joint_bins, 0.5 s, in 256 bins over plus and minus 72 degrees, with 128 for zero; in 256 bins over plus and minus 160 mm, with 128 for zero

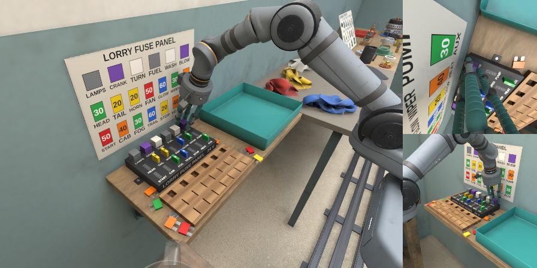R joints 16 -24 50 74 -14 42 28, 756 24 63, 33 1 -94, -45 -87 -17, 33. Torso joints 726. Base. Camera 265 519 542, 50 -62 -61, -76 -65 3

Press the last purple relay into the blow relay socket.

128 128 128 129 128 127 128 50 128 128 128 128
